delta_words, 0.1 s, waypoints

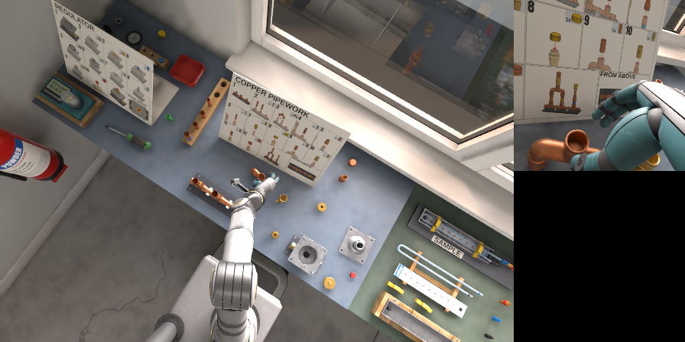R 39 1079 183, -16 91 39, 92 0 38, 44, tips 12 11 105, 18 68 106, 4 68 105. Base. Camera 1176, 2 98 19, 100 -2 0

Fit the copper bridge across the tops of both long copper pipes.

R away 1 tipaway 0 close 1t500500500i500500500m500500500 B500499500
